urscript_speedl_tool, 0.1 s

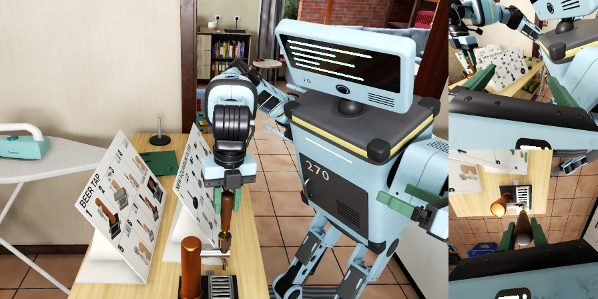R 26 486 629, 0 100 0, 97 0 24, 31. L 380 407 590, -59 7 81, 80 21 56, 110. Base. Camera 783, 2 48 88, 100 -4 0

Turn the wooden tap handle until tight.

speedl(in_tool([0.000, 0.000, 0.000, 0.00, 0.00, 0.00]), a=5) # right
rq_move(196) # right
speedl(in_tool([0.000, 0.000, 0.000, 0.00, 0.00, 0.00]), a=5) # left
rq_move(0) # left
set_base([0.000, 0.000, 0.00])
